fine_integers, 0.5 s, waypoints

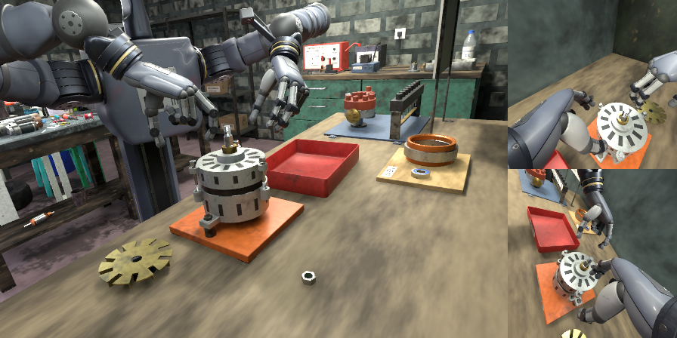R 494 -118 204, -3 6 -100, 53 85 4, 70, tips 15 4 124, 24 90 126, 6 90 125, -10 40 66, -21 39 60. L 530 36 204, -13 -54 -83, -98 21 1, 70, tips 15 -4 124, 24 -89 125, 6 -89 125, -10 -41 66, -21 -39 60. Camera 1002 -344 345, -75 55 -37, 62 78 -9
49390,-11812,20362,-8531,-29786,-851,7028,1519,439,12438,2362,8960,12568,608,8973,12529,-1007,4009,6574,-2085,3879,5971,52978,3580,20417,16574,-20528,4876,7021,1535,-376,12439,2352,-8882,12538,622,-8913,12521,-983,-4065,6569,-2103,-3878,5974

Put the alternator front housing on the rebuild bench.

49387,-11609,20408,-15412,-24811,-3829,7032,1532,477,12433,2323,8987,12589,612,8954,12527,-1012,4005,6570,-2051,3883,5984,53151,3604,20450,16193,-20712,4959,7022,1527,-395,12419,2356,-8884,12540,625,-8894,12519,-987,-4069,6586,-2068,-3882,5974
